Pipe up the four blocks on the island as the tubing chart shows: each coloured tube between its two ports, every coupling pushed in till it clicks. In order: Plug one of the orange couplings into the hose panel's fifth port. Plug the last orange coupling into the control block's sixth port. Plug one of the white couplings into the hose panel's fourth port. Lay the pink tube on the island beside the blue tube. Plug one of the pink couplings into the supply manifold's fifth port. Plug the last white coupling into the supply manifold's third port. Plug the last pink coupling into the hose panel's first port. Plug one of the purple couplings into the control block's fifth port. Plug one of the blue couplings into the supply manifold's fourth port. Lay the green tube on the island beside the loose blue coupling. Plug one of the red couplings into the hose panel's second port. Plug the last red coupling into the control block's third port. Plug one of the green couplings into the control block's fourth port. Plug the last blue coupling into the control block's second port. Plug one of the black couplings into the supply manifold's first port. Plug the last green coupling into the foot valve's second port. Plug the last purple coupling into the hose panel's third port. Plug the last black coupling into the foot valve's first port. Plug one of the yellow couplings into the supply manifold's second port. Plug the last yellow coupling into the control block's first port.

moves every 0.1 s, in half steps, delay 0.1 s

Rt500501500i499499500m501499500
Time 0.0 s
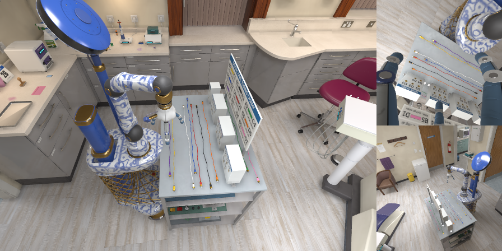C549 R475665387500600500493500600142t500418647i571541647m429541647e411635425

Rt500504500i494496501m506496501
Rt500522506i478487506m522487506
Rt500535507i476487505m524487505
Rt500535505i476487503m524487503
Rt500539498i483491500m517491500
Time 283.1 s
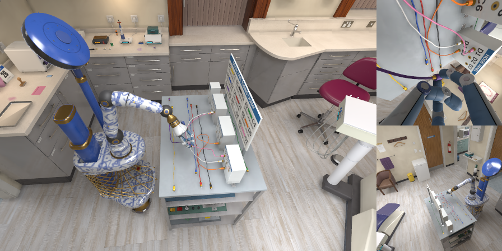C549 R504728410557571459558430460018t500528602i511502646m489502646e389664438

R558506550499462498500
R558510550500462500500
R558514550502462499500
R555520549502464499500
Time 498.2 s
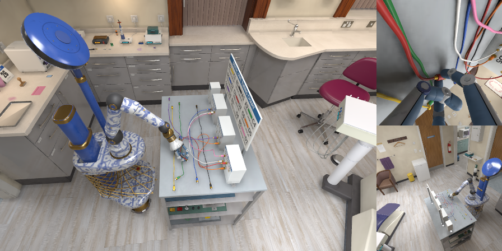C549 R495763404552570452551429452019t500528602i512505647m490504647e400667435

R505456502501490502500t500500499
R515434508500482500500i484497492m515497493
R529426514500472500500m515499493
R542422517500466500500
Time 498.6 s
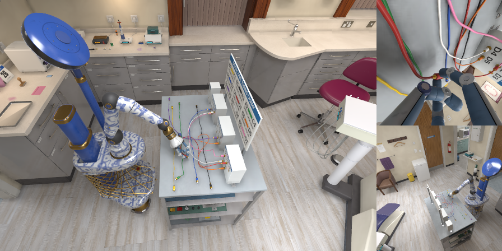C549 R497753406556571457556429457018t500528601i512501646m490500646e394666435

R548422521500464500500t500500501
R555430526500464500500
R564442531500464500500
R573462535500464500500
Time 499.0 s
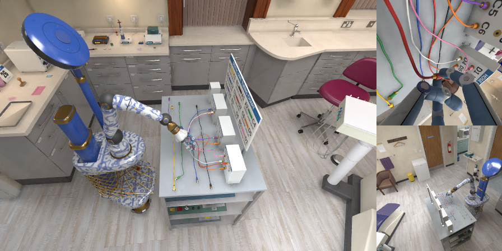C549 R508737412565571473566430473018t500528602i512501646m490501646e391665434

R579478539499462498500
R582484540501462497500
R582484540502464499500
R578482537500466500500
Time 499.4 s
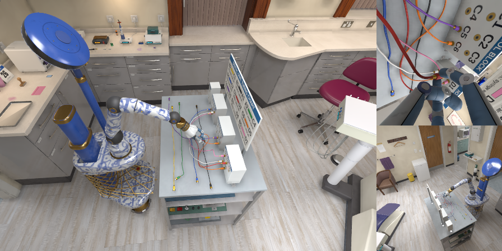C549 R525732420570571491570430491018t500528602i512501646m490501646e401668430

R578482535499466498500
R567492523501478497500
R554504514
R530508507
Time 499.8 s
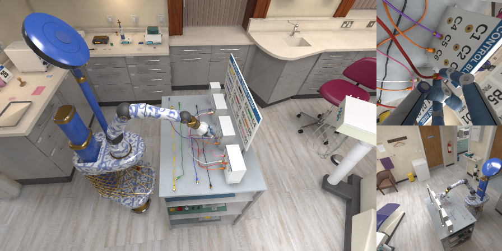C549 R540729427570571505571430504018t500528602i512501646m490500646e414674423

R510504502499498498500
hold
hold
Ri489499495m511499494
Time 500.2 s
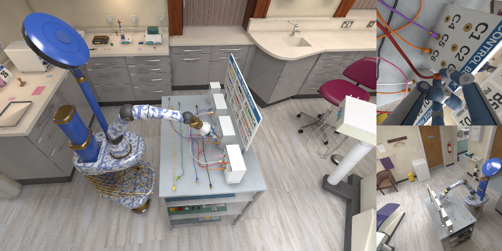C549 R543730428571571505570429505018t500528602i512501646m490500646e418676423

Ri481496489m517498490
Rt500500499
hold
Ri482497490
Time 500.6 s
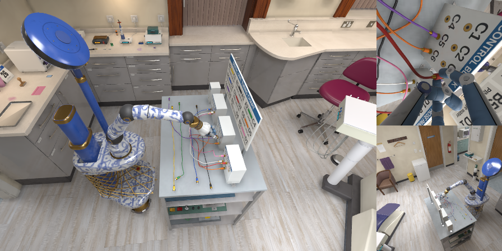C549 R543730428571570505570429505017t500528601i512500646m490500645e418676423

Rt500500501
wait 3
R503518505500496500500
R505536511500494500500
R510538511499494498500
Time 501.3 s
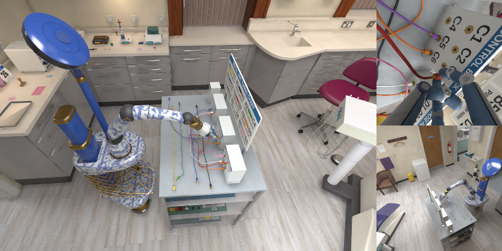C549 R543732429571570506570429506017t500528602i512500646m490500645e418677422

R511528508t500500499
R513516505
R517504503
R523500502
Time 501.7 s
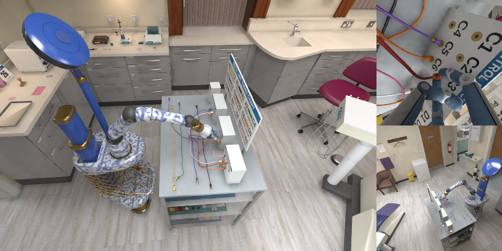C549 R546738430571570507570429508018t500528601i512500646m490500645e421679422

R530500501
R521500503
R512500501
hold
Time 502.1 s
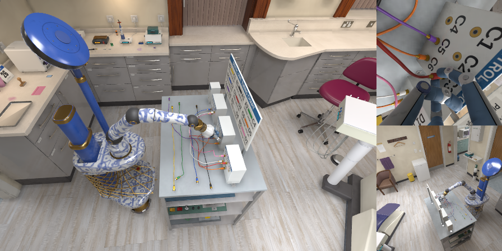C549 R550737430571570507570429508018t500528601i511496644m490496643e425682422

hold
R510500502
R515498504502502499500
R517498503
